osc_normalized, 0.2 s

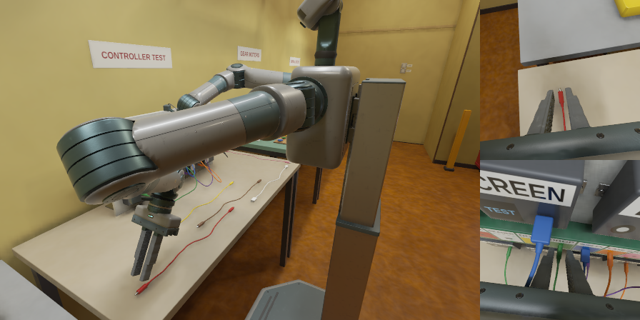R 673 76 200, 50 0 -87, 0 -100 0, 23. L 361 527 57, 1 50 -87, 100 -2 0, 23. Base. Camera -108 846 564, 45 -82 -35, -88 -48 1

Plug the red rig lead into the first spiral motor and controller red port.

[-0.103, -0.045, 0.129, 0.000, 0.000, 0.000, 0.63, 0.000, 0.000, 0.000, 0.000, 0.000, 0.000, 0.63, 0.000, 0.000, 0.000]
